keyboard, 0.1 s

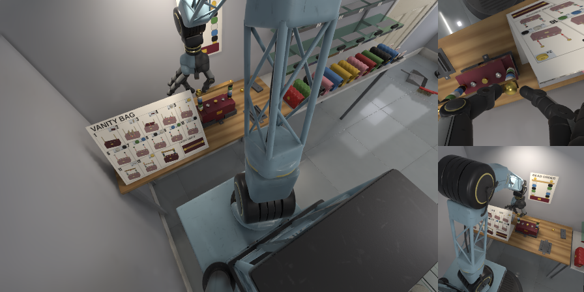R -94 566 636, 0 100 0, -100 0 -10, 30, tips 0 -28 175, 30 124 157, 0 26 178, -30 123 158. Camera 799, 0 86 51, 100 0 0

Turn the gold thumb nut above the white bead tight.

> f1 e1 x8
